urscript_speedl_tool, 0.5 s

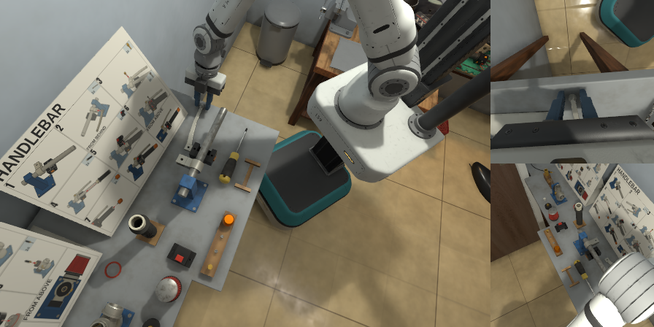R -43 731 503, -9 97 -24, 94 0 -35, 26. Camera 745, 12 92 38, 99 -13 0

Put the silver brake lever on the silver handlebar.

speedl(in_tool([-0.008, 0.001, -0.051, -0.01, -0.02, -0.14]), a=5)
rq_move(176)
